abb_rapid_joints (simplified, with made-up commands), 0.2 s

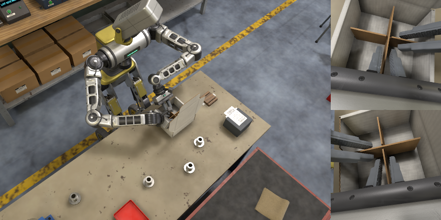R joints 64 39 -62 91 -79 67 -46, 489 -56 46, 2 71 -71, 100 -3 0, 18. L joints 93 13 -102 114 -135 88 105, 452 -18 47, 69 -3 -72, -4 -100 0, 18. Torso joints 344. Base. Camera 1026 -787 1429, -35 45 -82, 71 70 8
T_ROB_R: MoveAbsJ [63.8,38.6,-62.2,91.3,-79.0,67.4,-46.3], v10, fine, tool0;
T_ROB_R: g_MoveTo 18.1;
T_ROB_L: MoveAbsJ [92.9,12.6,-102.5,114.1,-135.5,87.6,105.2], v10, fine, tool0;
T_ROB_L: g_MoveTo 18.1;
Set_torso [343.5];
Set_base [0.0,0.0,0.0];

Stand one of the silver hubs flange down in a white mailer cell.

T_ROB_L: MoveAbsJ [92.9,12.6,-102.5,114.1,-135.5,87.5,105.1], v10, fine, tool0;
